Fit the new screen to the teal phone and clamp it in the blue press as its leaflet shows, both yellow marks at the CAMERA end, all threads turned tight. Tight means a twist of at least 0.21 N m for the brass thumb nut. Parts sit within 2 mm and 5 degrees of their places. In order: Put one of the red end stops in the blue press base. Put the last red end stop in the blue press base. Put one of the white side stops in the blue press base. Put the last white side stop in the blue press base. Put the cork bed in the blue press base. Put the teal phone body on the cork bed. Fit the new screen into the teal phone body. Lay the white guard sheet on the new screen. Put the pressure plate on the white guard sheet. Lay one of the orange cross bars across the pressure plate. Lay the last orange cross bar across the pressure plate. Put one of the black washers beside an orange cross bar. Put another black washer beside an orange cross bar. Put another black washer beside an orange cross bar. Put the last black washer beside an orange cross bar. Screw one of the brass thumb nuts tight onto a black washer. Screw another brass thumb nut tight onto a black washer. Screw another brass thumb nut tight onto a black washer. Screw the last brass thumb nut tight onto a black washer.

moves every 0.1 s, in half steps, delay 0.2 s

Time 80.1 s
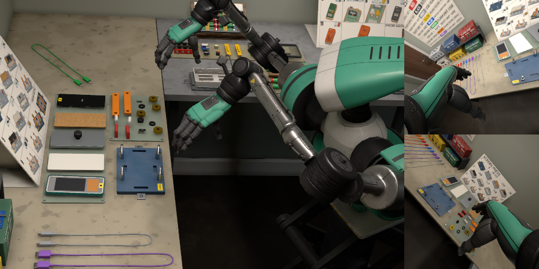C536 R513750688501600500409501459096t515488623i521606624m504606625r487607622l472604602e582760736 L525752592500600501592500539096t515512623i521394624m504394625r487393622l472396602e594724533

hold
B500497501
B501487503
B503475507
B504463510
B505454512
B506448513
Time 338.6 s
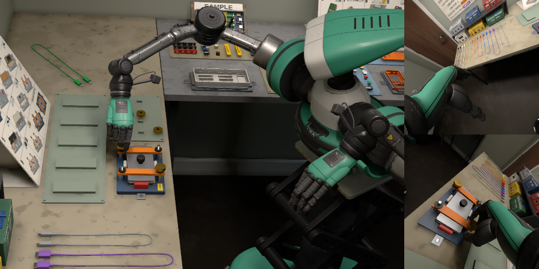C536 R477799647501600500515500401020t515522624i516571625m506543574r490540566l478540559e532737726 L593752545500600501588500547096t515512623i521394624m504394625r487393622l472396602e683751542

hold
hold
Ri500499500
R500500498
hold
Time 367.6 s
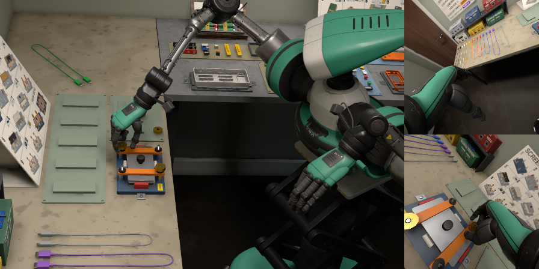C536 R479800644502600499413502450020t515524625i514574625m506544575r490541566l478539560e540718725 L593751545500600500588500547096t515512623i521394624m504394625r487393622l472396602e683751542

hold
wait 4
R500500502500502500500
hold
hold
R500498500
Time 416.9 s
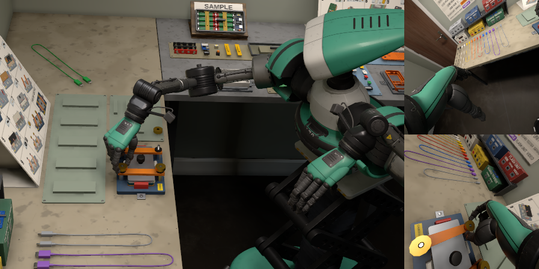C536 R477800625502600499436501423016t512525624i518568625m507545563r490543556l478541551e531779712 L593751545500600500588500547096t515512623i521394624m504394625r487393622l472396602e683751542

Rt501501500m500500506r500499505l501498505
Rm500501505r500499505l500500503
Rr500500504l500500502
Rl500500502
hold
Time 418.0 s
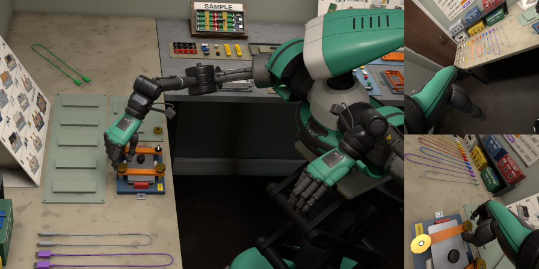C536 R478796626501600499437500422022t515521624i515573625m507544574r490540566l478539560e531778712 L593751545500600501588500547096t515512623i521394624m504394625r487393622l472396602e683751542

R538492601500468498500
R539498603502464498500
R538500601502462498500
R537502597502462498500
R537502597500462498500
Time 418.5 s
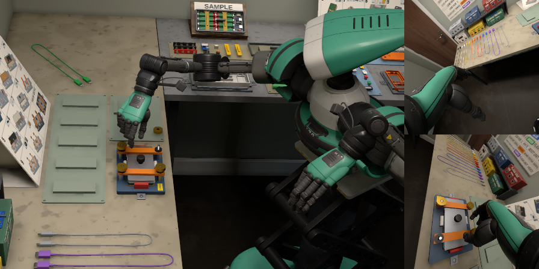C536 R486792648501600500459500409023t515520624i515574625m507544574r490540566l478539560e535778732 L593751545500600501588500547096t515512623i521394624m504394625r487393622l472396602e683751542

R538504599500462498500
R538506601500462498500
R535516597502464498500
R532528588502470498500
R526538568502476498500
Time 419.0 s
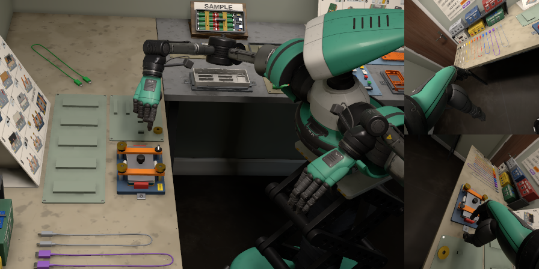C536 R495792673500600499491500400023t515520624i515574625m507544574r490540566l478539560e547773753 L593751545500600501588500547096t515512623i521394624m504394625r487393622l472396602e683751542

R518546546500482500500
R511544527500486500500
R506538513502490498500
R503524506
R502512502500498500500
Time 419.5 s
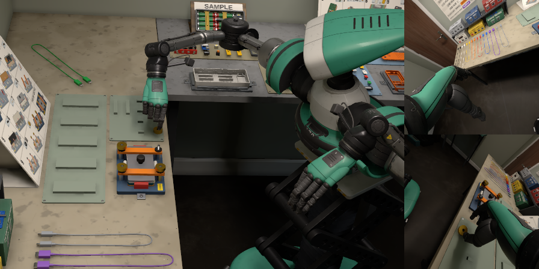C536 R500802686500600500510500400023t515520624i515574625m507544574r490540566l478539560e556762764 L593751545500600501588500547096t515512623i521394624m504394625r487393622l472396602e683751542

R500502502
hold
hold
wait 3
R499512504
R495522507502500500500
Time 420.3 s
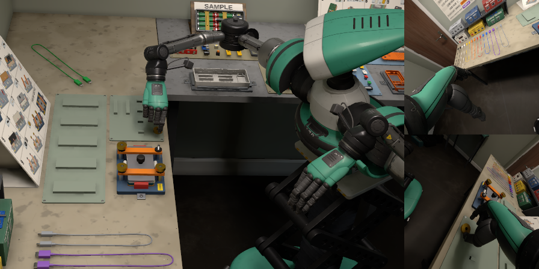C536 R500805686500600500511500401023t515520624i515574625m507544574r490540566l478539560e557762764 L593751545500600500588500547096t515512623i521394624m504394625r487393622l472396602e683751542

R495526507
R498522502
R500514502
hold
hold
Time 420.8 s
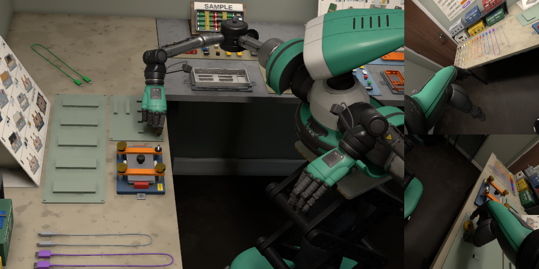C536 R500809687501600501511501401023t515520624i515574625m507544574r490540566l478539560e557763764 L593751545500600500588500547096t515512623i521394624m504394625r487393622l472396602e683751542

hold
Rt500505500i500495500
Rt500510500i500489500
Rt500503500i500497500
Rt500508498i500493498m500500498r500500498l501500498
Rt501511497i501491497m500500497r500500497
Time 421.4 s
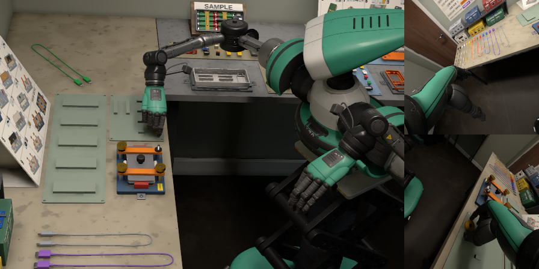C536 R500810688501600501511501401017t515525624i515569625m507544574r490540566l478539560e557763764 L593751545500600500588500547096t515512623i521394624m504394625r487393622l472396602e683751542

Rm500500497l501500497
Ri501491498m500500497r500500497
Rm500500497r500500497l501500497
Rm500500497r500500497
Rt501510498m500500497r500500497l500500498
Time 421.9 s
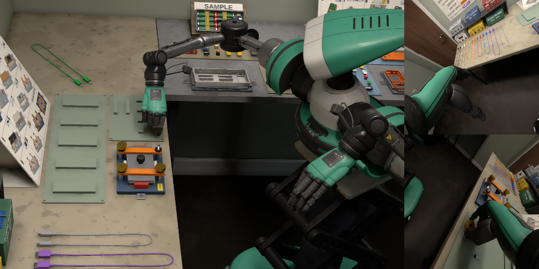C536 R500810688501600501511501401012t515528624i515567625m507544570r490540563l479539557e557763764 L593751545500600500588500547096t515512623i521394624m504394625r487393622l472396602e683751542

Ri502490498m500500497r500501497l500500498
R500486498
R499460496m500500497r500501498l500501498
R501432484500498500500e488508490
R502414465e471530473
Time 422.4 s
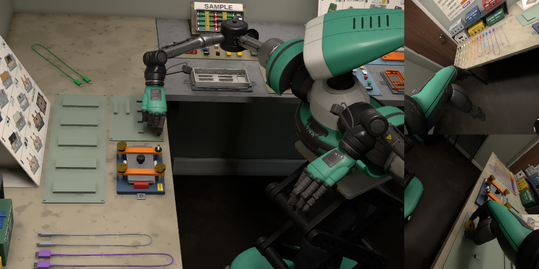C536 R500809687501600501511501401012t515528624i516567625m507544566r490541558l479539553e557763764 L593751545500600500588500547096t515512623i521394624m504394625r487393622l472396602e683751542

R503418437m500501499r500501499l500501499e453550451
R502442410500498498500e439556430
R504468396
R506488395500496500500r499501499l500501499
R506502408
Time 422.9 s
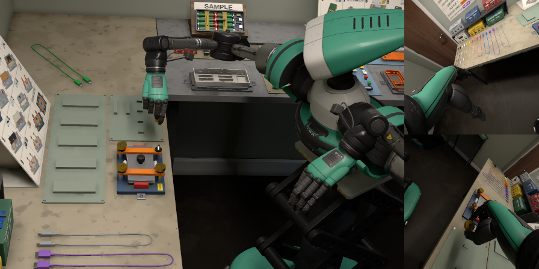C536 R500792676501600501512501401013t515528624i516566625m507545563r490542557l478541551e548771755 L593751545500600500588500547096t515512623i521394624m504394625r487393622l472396602e683751542

R504508422
R502514445498500500500
R502520465
R503518483
hold
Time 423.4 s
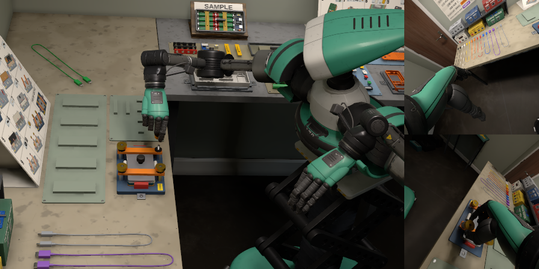C536 R501792654502600501514501401013t515528624i516566625m507545563r490542556l478542551e538778738 L593751545500600500588500547096t515512623i521394624m504394625r487393622l472396602e683751542

R502500500
R500498500
hold
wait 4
R500502502498504502500
R499506504498512502500
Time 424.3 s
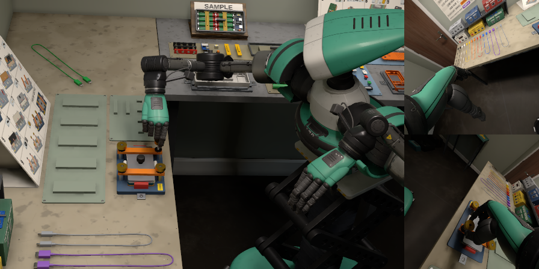C536 R502795652501600500514500401013t515528624i516566625m507545563r490542556l478542551e538780737 L593751545500600500588500547096t515512623i521394624m504394625r487393622l472396602e683751542

R499508504498516502500
R498508502
R500508500t502510498r500501500
R500510500
R500510500
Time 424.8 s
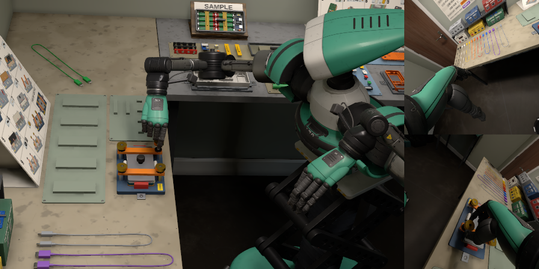C536 R501796652500600499506499400013t515528624i516566625m507545563r490542556l478542551e540780740 L593751545500600500588500547096t515512623i521394624m504394625r487393622l472396602e683751542

R500508502
R500506502
hold
R500502500
hold
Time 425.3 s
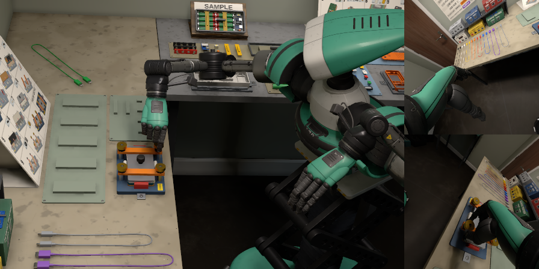C536 R501798652500600499506499400013t516528624i516566625m507545563r490543556l478542550e540780740 L593751545500600500588500547096t515512623i521394624m504394625r487393622l472396602e683751542

hold
R476502512502500500500t501508498i500492498
R458502526t501503499i500497499
R464502547502502500500t498498500i500499500
R492500560t499494501i501501500
R529498552t499493501i500504500m500500501
R555498525t500494500i500504500m500499504r500499502l500499501
